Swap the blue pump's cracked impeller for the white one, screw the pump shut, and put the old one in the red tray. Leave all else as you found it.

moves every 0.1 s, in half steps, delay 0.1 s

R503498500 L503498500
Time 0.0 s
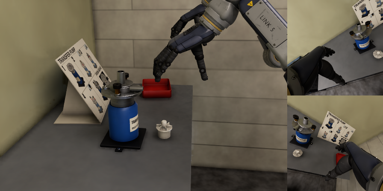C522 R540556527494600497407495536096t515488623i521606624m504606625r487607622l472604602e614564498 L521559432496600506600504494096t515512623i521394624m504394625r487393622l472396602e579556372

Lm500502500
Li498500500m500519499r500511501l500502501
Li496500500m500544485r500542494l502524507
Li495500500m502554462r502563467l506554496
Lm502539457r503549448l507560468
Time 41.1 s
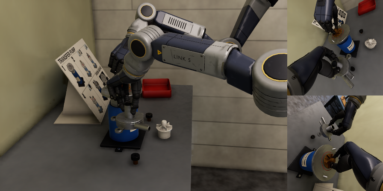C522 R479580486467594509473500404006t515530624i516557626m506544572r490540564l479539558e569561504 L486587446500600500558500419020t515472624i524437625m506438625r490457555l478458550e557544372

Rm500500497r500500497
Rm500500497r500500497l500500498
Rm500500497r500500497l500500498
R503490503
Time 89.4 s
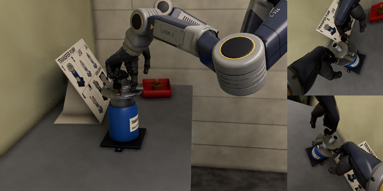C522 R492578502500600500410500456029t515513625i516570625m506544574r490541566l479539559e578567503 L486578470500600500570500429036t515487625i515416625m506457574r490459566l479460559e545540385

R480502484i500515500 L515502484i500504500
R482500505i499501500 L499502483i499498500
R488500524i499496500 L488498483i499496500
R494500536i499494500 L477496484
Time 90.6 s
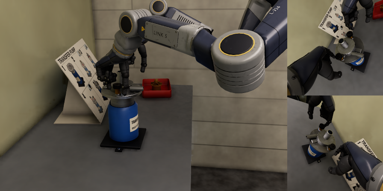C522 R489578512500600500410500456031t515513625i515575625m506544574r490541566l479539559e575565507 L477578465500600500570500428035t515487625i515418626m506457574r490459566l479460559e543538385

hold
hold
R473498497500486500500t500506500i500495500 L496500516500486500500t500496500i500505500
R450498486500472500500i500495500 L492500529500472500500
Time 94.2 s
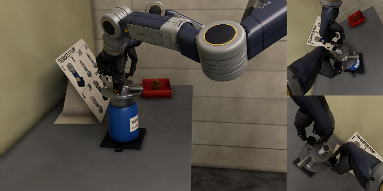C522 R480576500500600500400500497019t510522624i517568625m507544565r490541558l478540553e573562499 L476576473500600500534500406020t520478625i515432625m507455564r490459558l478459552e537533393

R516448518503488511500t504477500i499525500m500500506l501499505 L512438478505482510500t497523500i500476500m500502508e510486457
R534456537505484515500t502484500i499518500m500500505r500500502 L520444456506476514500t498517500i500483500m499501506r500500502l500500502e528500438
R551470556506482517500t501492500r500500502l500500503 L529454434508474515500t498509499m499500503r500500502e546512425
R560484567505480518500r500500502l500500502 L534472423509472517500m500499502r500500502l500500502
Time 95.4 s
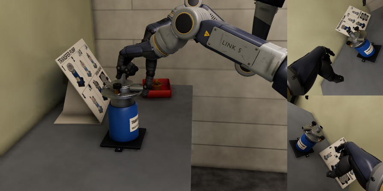C522 R506567532467594504413471460057t514498624i515596626m507543574r490540566l478539559e595575514 L490566435467594506572529437057t515503624i515405625m506457574r490460566l479461559e579553365

hold
R501500501 L503500500
hold
hold
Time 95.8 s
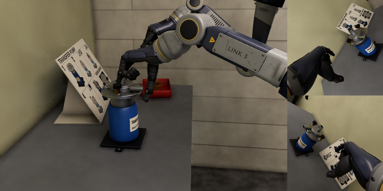C522 R507567533466594504413470460057t514498624i515596626m507543574r490540566l478539559e595575514 L490567434466594505572530438057t515503624i515405625m506457574r490460566l479461559e580553365

hold
L503498500
R503500500
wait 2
R504498501
hold
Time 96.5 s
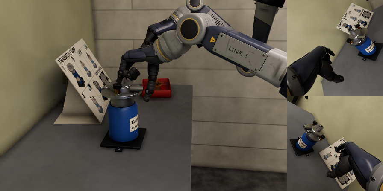C522 R507567532466594504413470460057t514498624i515596626m507543574r490540566l478539559e596576514 L490567434466594505572530438057t515503624i515405625m506457574r490460566l479461559e580553365

hold
hold
hold
hold
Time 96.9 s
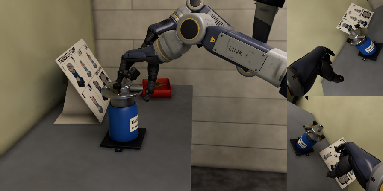C522 R507567533466594504413470460057t514498624i515596626m507543574r490540566l478539559e596576514 L490567434466594505572530438057t515503624i515405625m506457574r490460566l479461559e580553365

hold
hold
hold
hold
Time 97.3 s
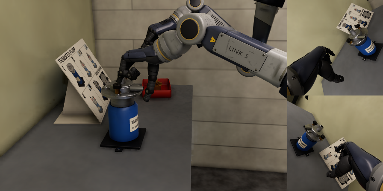C522 R507567533466594504413470460057t514498624i515596626m507543574r490540566l478539559e596576514 L490567434466594505572530438057t515503624i515405625m506457574r490460566l479461559e580553365

done
